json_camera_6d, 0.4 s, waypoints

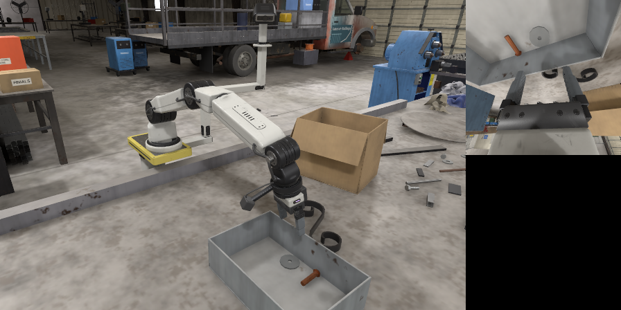R 139 158 762, 19 86 48, -42 -37 83, 62. Camera 1488, 0 -91 -41
{"arm": {"position": [0.139, 0.158, 0.762], "rotation": [-0.889, 0.355, -0.290, -0.419, -0.370, 0.829], "gripper": 0.062}}

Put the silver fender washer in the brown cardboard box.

{"arm": {"position": [0.134, 0.174, 0.758], "rotation": [-0.889, 0.354, -0.290, -0.418, -0.370, 0.830], "gripper": 0.062}}
